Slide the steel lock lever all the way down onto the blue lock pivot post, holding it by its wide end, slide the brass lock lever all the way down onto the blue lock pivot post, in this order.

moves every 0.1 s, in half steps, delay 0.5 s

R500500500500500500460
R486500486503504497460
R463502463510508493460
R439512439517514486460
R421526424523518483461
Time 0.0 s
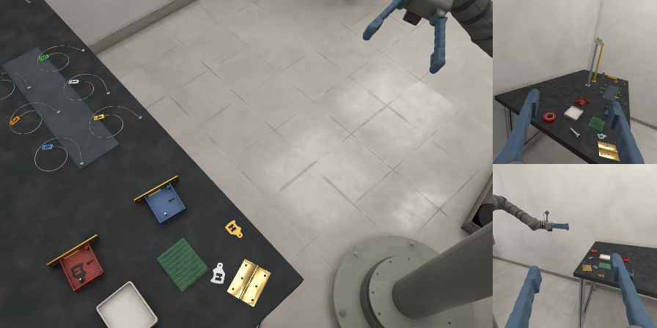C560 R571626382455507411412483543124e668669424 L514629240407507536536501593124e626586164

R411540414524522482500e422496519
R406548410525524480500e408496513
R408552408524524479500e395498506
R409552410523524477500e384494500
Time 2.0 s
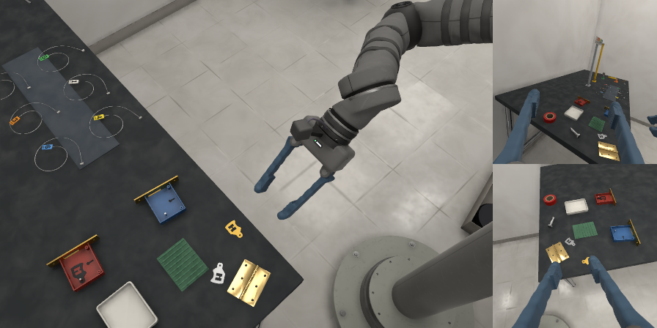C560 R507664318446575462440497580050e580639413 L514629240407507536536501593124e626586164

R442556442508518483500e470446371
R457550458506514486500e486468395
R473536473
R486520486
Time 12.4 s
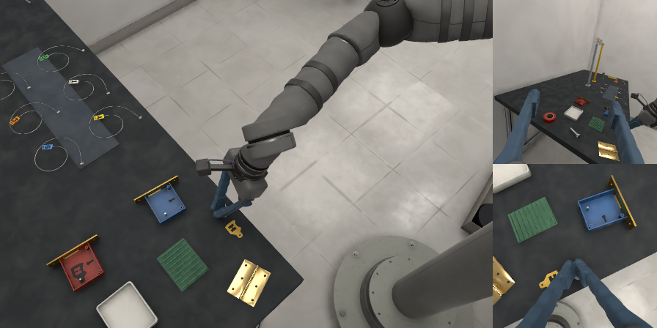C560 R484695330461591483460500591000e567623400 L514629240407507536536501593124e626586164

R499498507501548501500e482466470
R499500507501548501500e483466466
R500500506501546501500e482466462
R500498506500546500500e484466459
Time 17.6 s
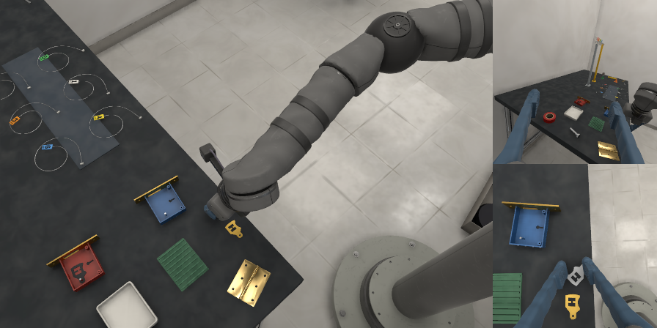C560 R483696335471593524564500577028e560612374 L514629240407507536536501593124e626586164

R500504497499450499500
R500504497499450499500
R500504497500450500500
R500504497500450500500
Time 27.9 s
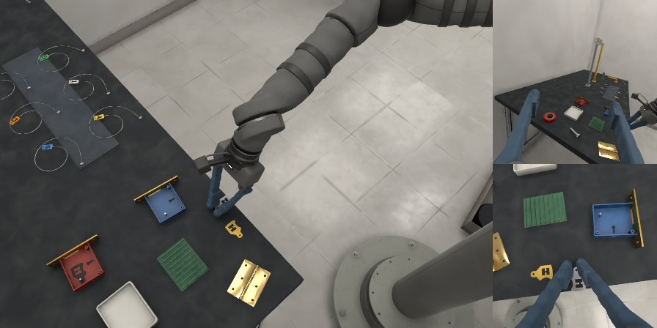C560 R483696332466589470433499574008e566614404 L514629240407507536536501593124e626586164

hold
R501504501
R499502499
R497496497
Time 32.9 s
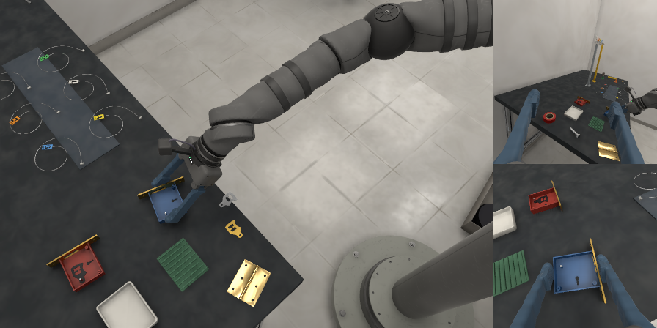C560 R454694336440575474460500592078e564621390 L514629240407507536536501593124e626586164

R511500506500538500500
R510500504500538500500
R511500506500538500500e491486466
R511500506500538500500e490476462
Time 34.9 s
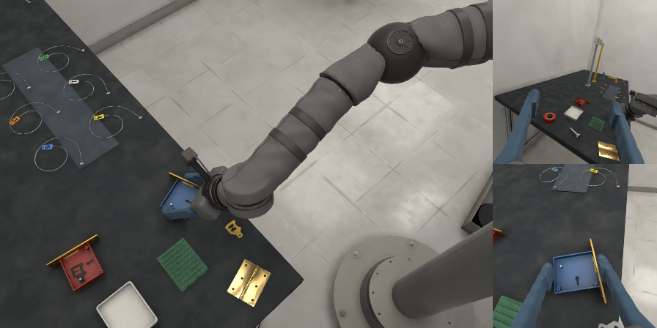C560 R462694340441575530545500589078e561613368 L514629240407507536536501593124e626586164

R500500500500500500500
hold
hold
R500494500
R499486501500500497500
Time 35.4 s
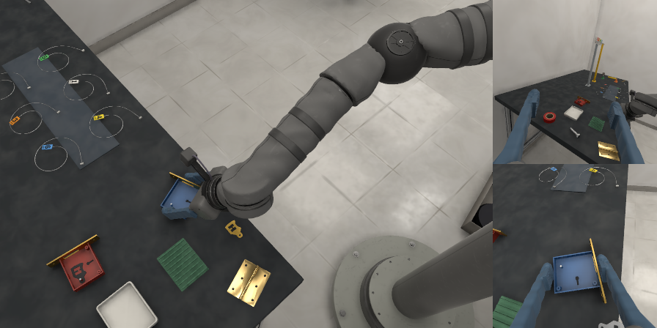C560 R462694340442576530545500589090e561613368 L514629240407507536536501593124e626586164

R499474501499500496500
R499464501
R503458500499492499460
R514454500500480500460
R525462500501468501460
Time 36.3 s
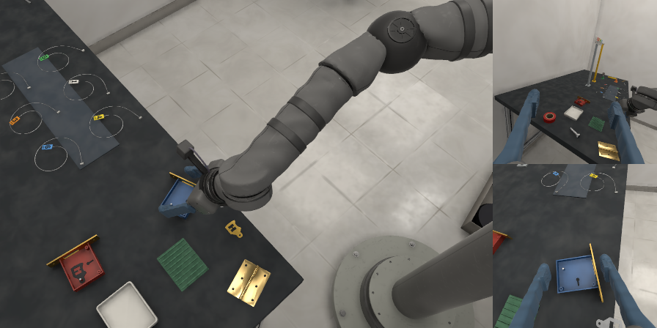C560 R462687340441576527542500591090e560608373 L514629240407507536536501593124e626586164

R541502498499452501500
R541504498499452501500
R541506498500450503500
R541508498500450503500
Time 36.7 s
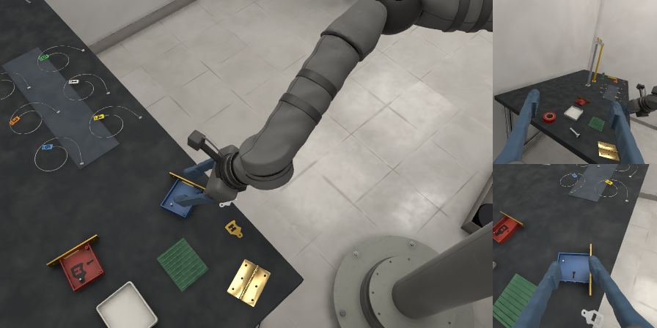C560 R468683340435575512518500598047e560602390 L514629240407507536536501593124e626586164

R544510498499452501500e528496568
R544512498499452501500e527496561
R544514498499452501500e526496556
R542518500499452501500e524496549
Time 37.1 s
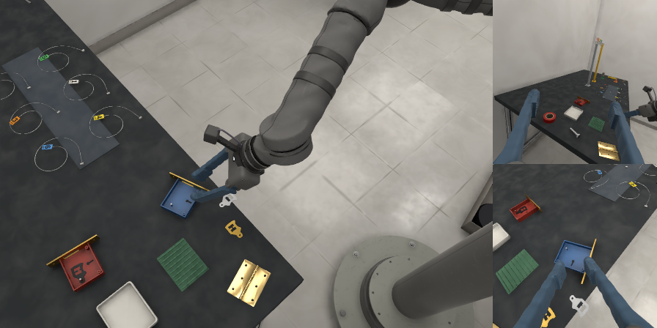C560 R474683340433574497495500600034e563601401 L514629240407507536536501593124e626586164

R542522500497450503500e521492541
R540528500497454503500e516492530
R534536500496460501500e509496517
R525534500497472500500
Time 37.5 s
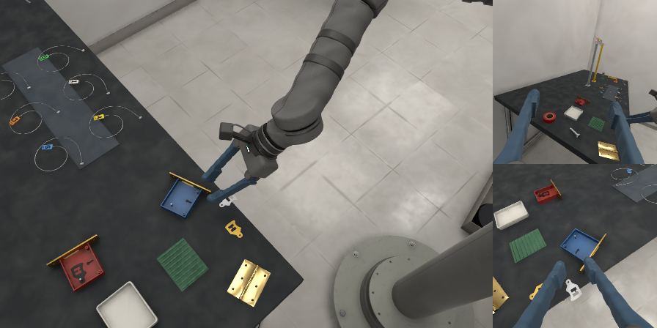C560 R482685339436573476464499593034e568601415 L514629240407507536536501593124e626586164

R514524500
R507512501500492500500
R503504500
hold
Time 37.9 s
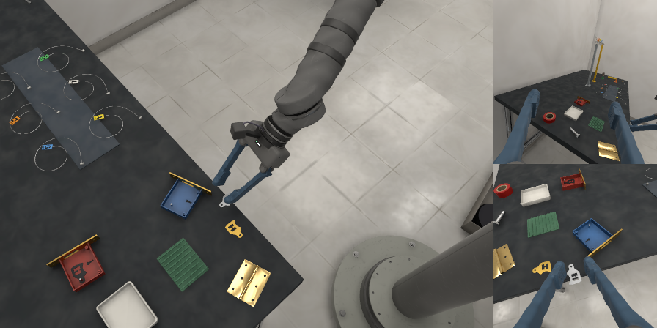C560 R488689339443572461443499582034e571600420 L514629240407507536536501593124e626586164

hold
R500506500
R500514500
R500518500
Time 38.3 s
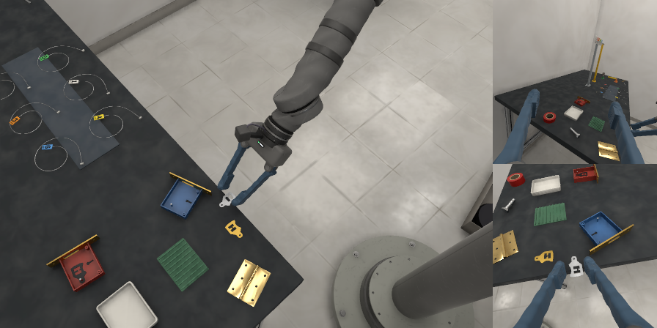C560 R490693339447572455436500576034e571600421 L514629240407507536536501593124e626586164

R500516500
R499512499
R499508499
hold
hold
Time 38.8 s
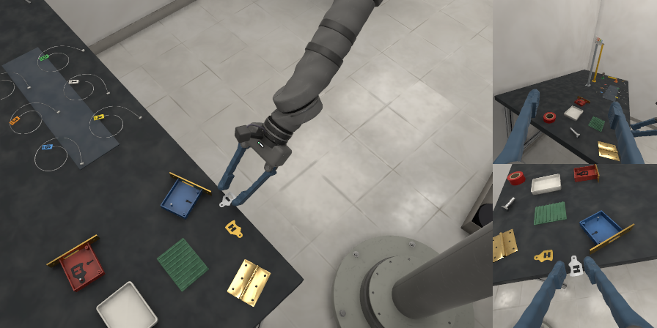C560 R490694339447572455435500576034e571601421 L514629240407507536536501593124e626586164

hold
R500500500500500500486
hold
hold
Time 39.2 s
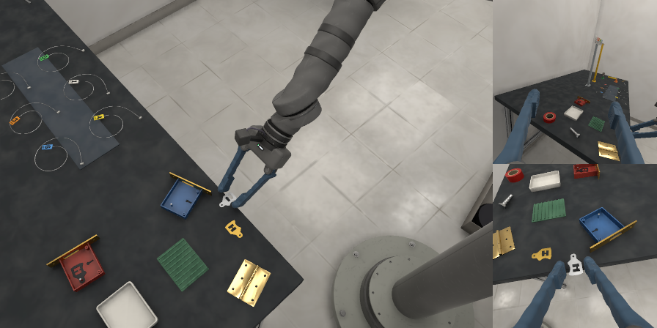C560 R490696339447572455435500576034e571603420 L514629240407507536536501593124e626586164

hold
hold
hold
hold
hold
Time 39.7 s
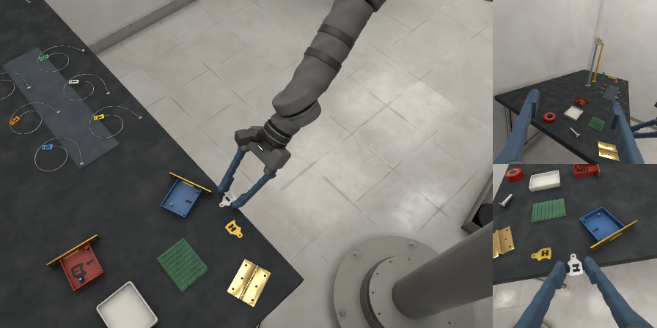C560 R490696339447572455435500576027e571603420 L514629240407507536536501593124e626586164

R499496499
R497490497
R494482494
R490474493501500499500
R479462493503500497500
R462456496506500494500e474436458
R443460500510502490500e472444444
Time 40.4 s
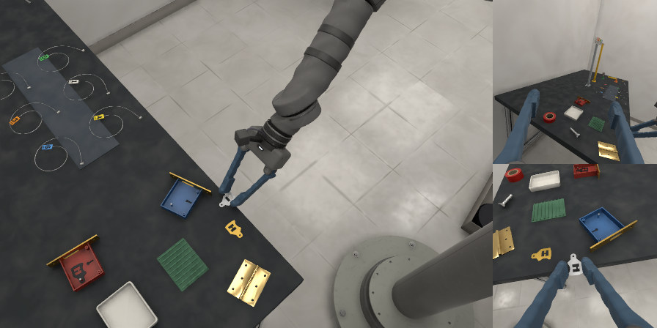C560 R490696339447572455435500576025e571602420 L514629240407507536536501593124e626586164

R431470504513504487500e473468439
R424478506513506484500e473498439
R419490504513506484500
R419502507513504484500
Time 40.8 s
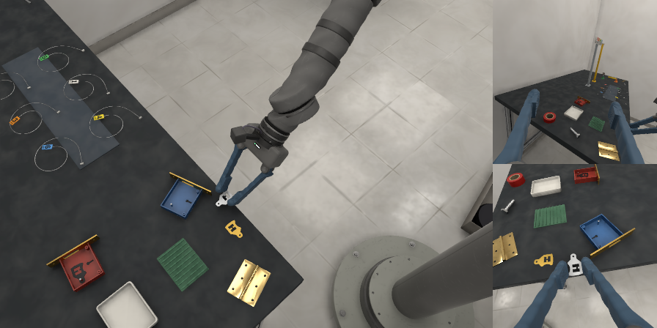C560 R487690338448573456435500576025e569596417 L514629240407507536536501593124e626586164

R432516506510504487500
R451524504507502490500
R472522503506502494500
hold
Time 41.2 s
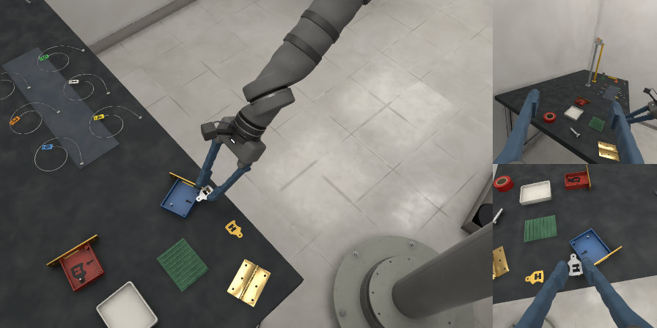C560 R476686339452579462437499578025e565593409 L514629240407507536536501593124e626586164

R494504500
hold
hold
hold
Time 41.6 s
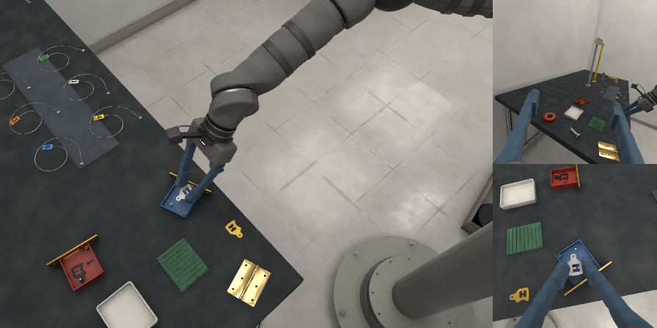C560 R466689340458584467438500579025e562600398 L514629240407507536536501593124e626586164

R491502494499500501500
R484502490
R483506489
R487506490499500501500
R491506494
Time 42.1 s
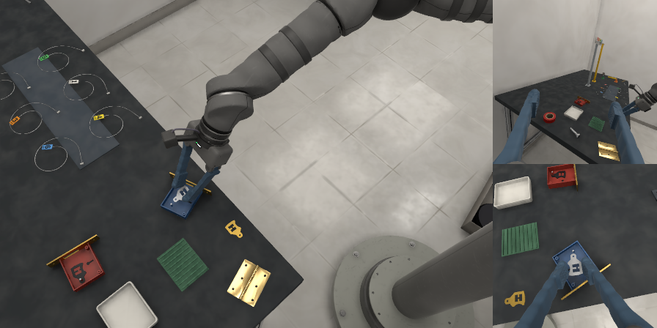C560 R464690340458585468439499579025e561602394 L514629240407507536536501593124e626586164

R496504499499500501500
R499502499
hold
hold
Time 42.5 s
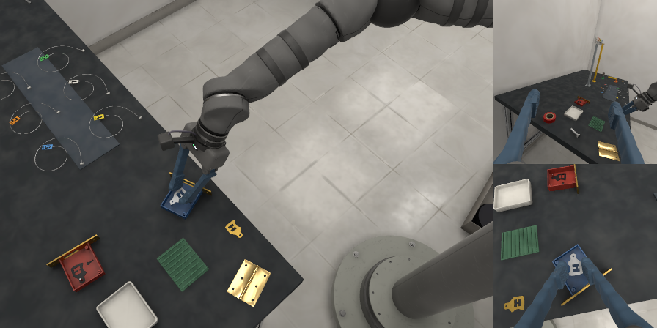C560 R462690338458585467438500579025e561604392 L514629240407507536536501593124e626586164

hold
R499500499501498499500
R499502499500498500500
R500504500
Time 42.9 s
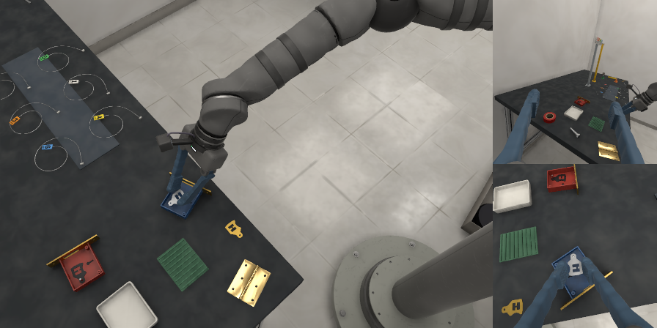C560 R462691338457584467439500579025e561606391 L514629240407507536536501593124e626586164

R500506500497500503500
R501504501496500504500
R503504500496500507500
R503504500496500507500
R501504501494500506500
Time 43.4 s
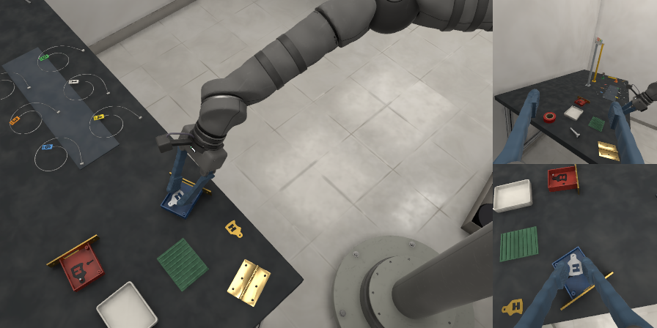C560 R462691338458584467438500578025e561606390 L514629240407507536536501593124e626586164

R501504501496500504500
hold
R501502501499500501500
R500502503499500501500
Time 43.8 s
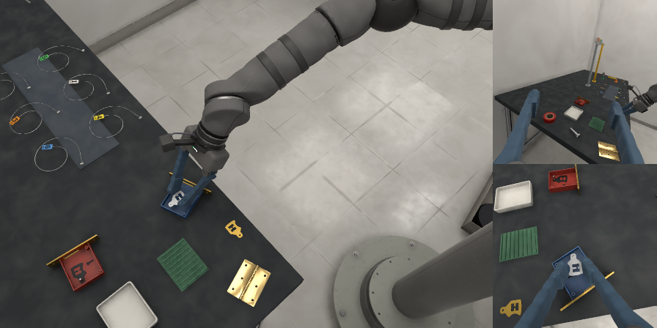C560 R462692338455582465438499578025e561607393 L514629240407507536536501593124e626586164

hold
R499502501499500501500
R500502500
R501502499500500500500
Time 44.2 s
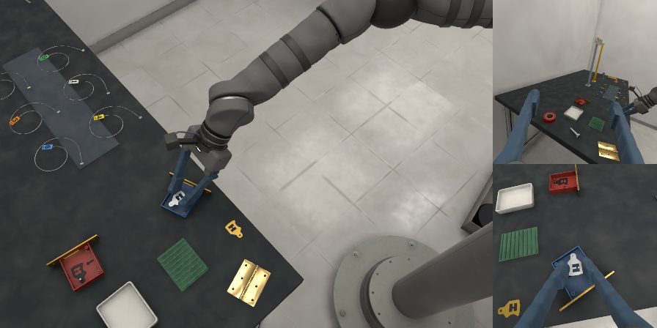C560 R462692338453581463438500578025e562607395 L514629240407507536536501593124e626586164

R501504499503500497500
R501504499504500496500
R500506500504500496500
R500504500503500497500
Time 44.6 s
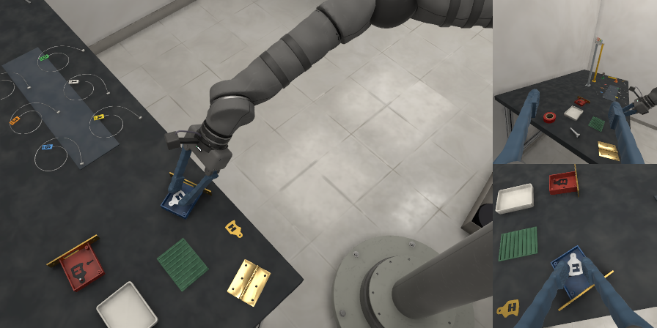C560 R462693338453580463438500578025e562608395 L514629240407507536536501593124e626586164

hold
hold
hold
R500502500
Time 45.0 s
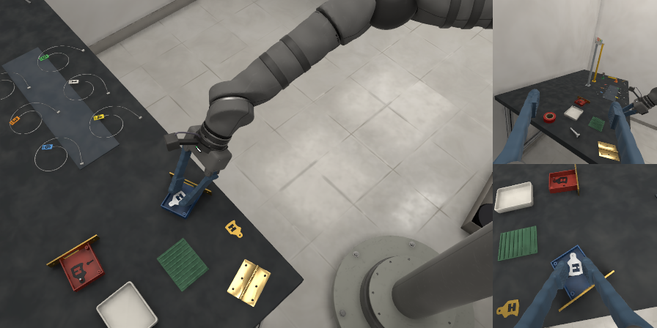C560 R462693338454581464438500578025e562608395 L514629240407507536536501593124e626586164

hold
R500504500
R500506500500500500510
R500504500500500500505
hold
R500498500497500503500
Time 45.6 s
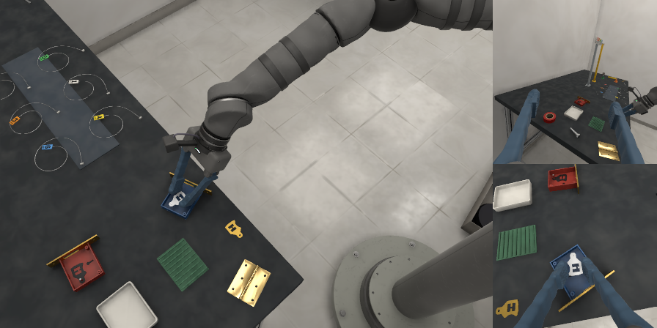C560 R462694338455582465438500578025e562608393 L514629240407507536536501593124e626586164

R500498500494500506494
R500494500493500507500
R500488500492500509500
R500478500
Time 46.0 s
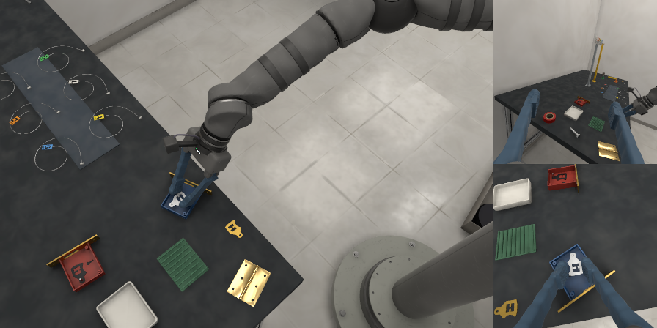C560 R462694338455582464438500578031e562608393 L514629240407507536536501593124e626586164

R501468499497498503503
R513458490501488499500
R528458480506476494500
R540464472507464493500
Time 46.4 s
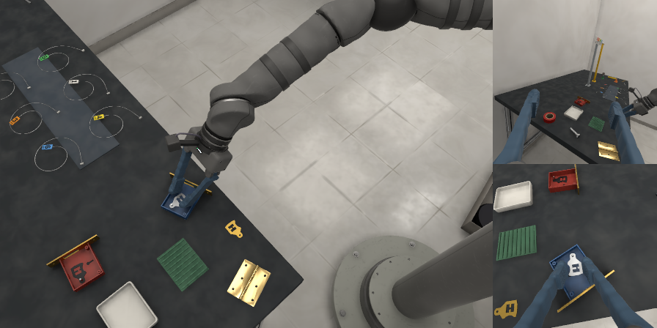C560 R462694338453580463438500578026e562609395 L514629240407507536536501593124e626586164

R548476466508458491500
R551486466510454490500
R552492464510454490500
R552498464511454491500
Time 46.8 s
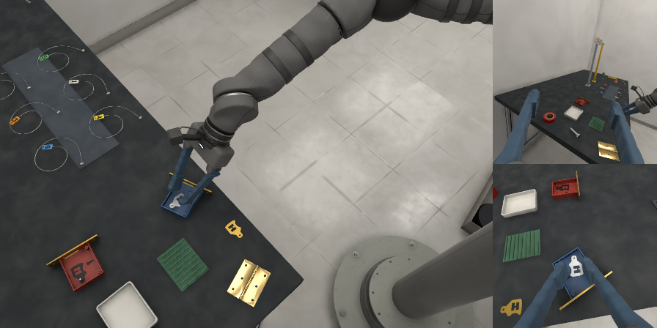C560 R463690338452578460437500577027e563606399 L514629240407507536536501593124e626586164

R552502464511454491500
R551506466513454493500
R551508466514454494500
R552510464514454494500
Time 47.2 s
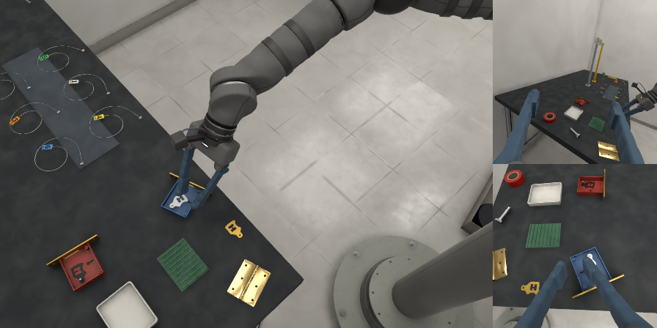C560 R470685333464582455422500562029e562603399 L514629240407507536536501593124e626586164

R551514466514454497500
R551520466514454497500
R548526469514456497500
R542532472511462497500
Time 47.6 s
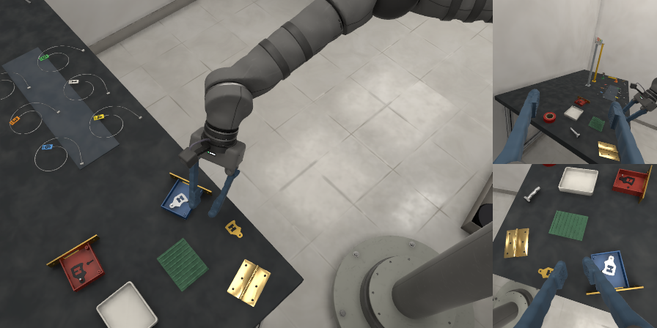C560 R478685327480586454408500540029e561603395 L514629240407507536536501593124e626586164

R534536477510470499500
R521528487506480500500
hold
R504506499
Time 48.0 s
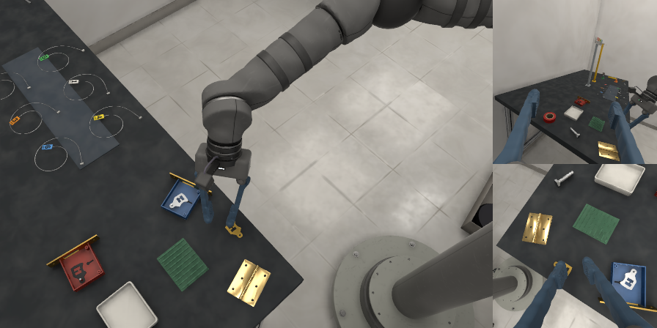C560 R488687321495591458401499511029e560603387 L514629240407507536536501593124e626586164

hold
hold
hold
R499508501
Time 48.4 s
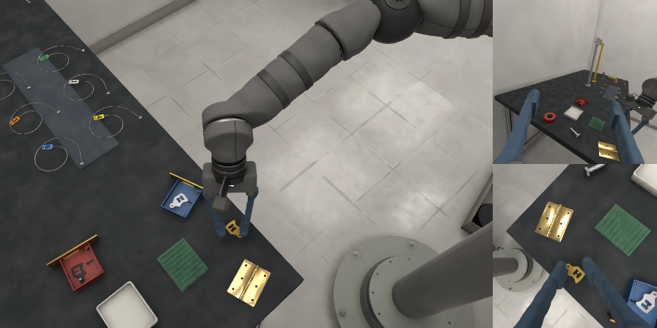C560 R493692317502592462400500495029e560605382 L514629240407507536536501593124e626586164

R497514503501500499500
R496518501
R497516500501504499500
R497510500501516501500
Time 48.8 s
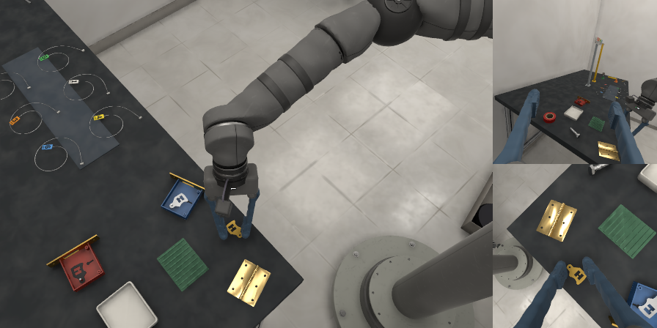C560 R493693317502593462400500493029e560605382 L514629240407507536536501593124e626586164

R497506500501532501500
R496504501500542500500
R496504504500548500500
R496504504500550500500
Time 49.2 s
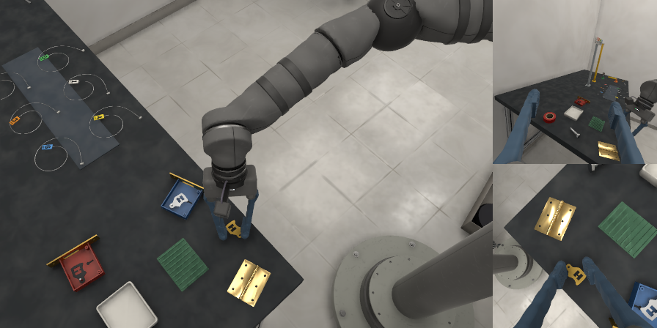C560 R493695318503593463400501493029e560607380 L514629240407507536536501593124e626586164

R496504504500552500500e500472525
R497504503499552499500
R497504503499550499500
R497504503500550500500
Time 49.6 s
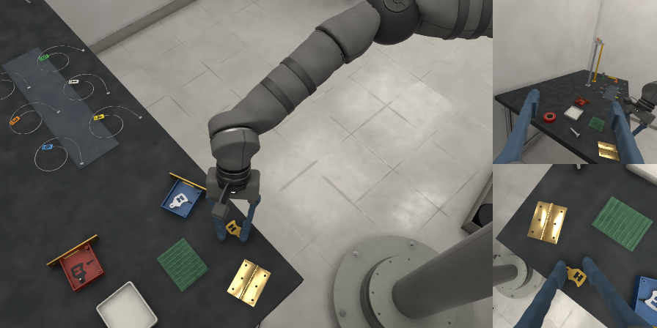C560 R492696317495593463401500514029e560605385 L514629240407507536536501593124e626586164

R497504503500550500500
R497504503500550500500
R497504503500550500500
R499504501500550500500
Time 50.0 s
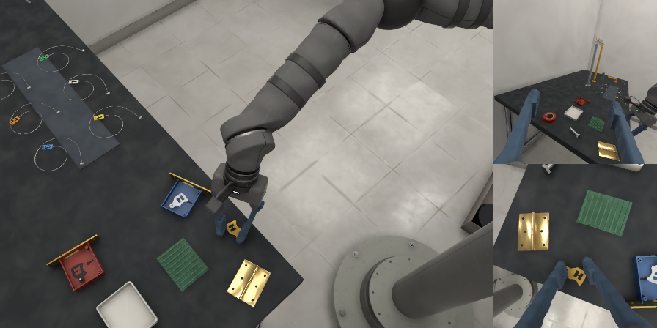C560 R491696318486593466408500538029e560602388 L514629240407507536536501593124e626586164

R500504503500550500500
R500504503500550500500e499484482
R499504504500550500500e499492482
R499504504499550499500e499494479
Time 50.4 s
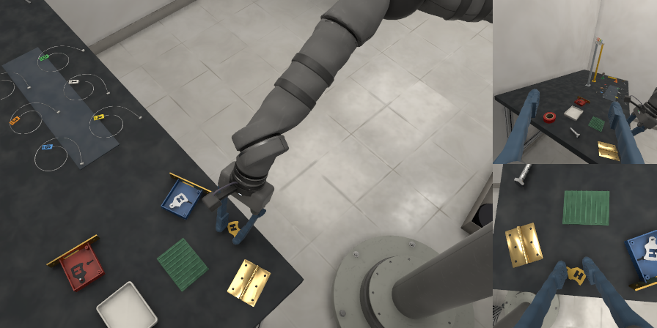C560 R491696318476593472424500565029e560596388 L514629240407507536536501593124e626586164

R499506504499550499500e499500479
R499506504500550500500e499506482
R499506504500550500500
R500506503500550500500
